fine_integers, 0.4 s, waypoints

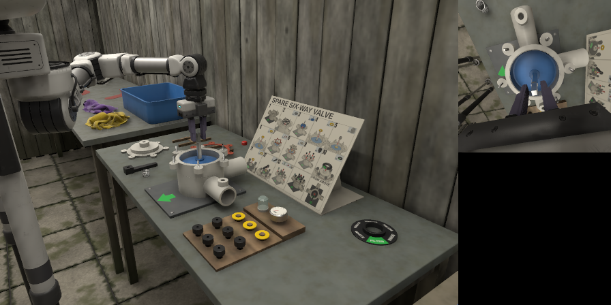R 653 -14 954, 0 0 -100, 99 -14 0, 25. Base. Camera 50 -892 1310, 60 72 -37, 76 -65 -3
65304,-1445,95414,-23673,-20624,30,2477,0,0,0

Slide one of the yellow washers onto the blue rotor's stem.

65127,-2225,100385,-23677,-20629,29,5177,6,3,-2
